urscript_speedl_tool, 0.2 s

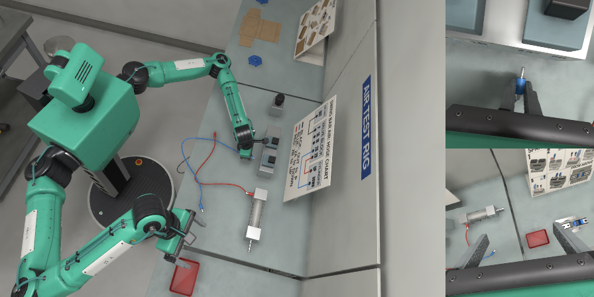R -19 855 136, 50 85 -18, -35 0 -94, 110. L 229 1278 624, 28 96 -6, -24 1 -97, 14. Base. Camera 2177, 7 89 46, 100 -7 0

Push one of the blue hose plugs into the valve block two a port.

speedl(in_tool([0.000, 0.000, 0.000, 0.00, 0.00, 0.00]), a=5) # right
rq_move(0) # right
speedl(in_tool([0.020, -0.002, 0.006, 0.00, 0.00, 0.00]), a=5) # left
rq_move(254) # left
set_base([0.000, 0.000, 0.00])
